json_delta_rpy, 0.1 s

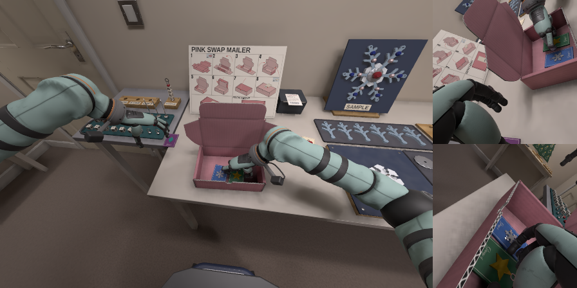R 465 -26 10, -1 0 -100, 11 99 0, 28, tips 13 12 91, 13 68 92, 5 38 53. L 500 240 138, 0 0 -100, -62 78 0, 68, tips 12 1 105, 18 -79 105, 3 -79 105. Base. Camera 220 9 464, 64 8 -76, 10 -99 -3

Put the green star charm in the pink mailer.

{"right": {"position": {"x": 0.0, "y": -0.1, "z": -1.9}, "grip": 0.17}}
